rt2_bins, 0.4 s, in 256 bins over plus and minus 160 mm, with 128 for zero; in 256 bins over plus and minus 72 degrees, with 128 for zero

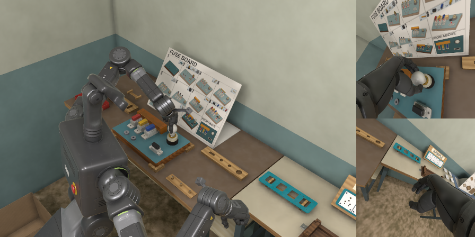R 361 -416 172, 0 0 -100, 100 0 0, 28, tips 15 25 125, 24 68 125, 7 68 125, -10 41 66, -21 39 59. L 443 179 135, 0 0 -100, -62 -79 0, 40, tips 15 -19 124, 24 -74 125, 6 -75 125, -10 -40 66, -22 -39 59. Base. Camera -204 -1044 1272, 38 69 -62, 88 -48 1

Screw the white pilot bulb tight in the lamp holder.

0 128 128 128 128 128 128 180 128 128 128 128 128 128 128 128 128 128 128 128 128 128 128 129 128 128 128 128 121 198 129 120 127 127 131 127 128 132 127 128 128 126 129 128 126 128 128 128
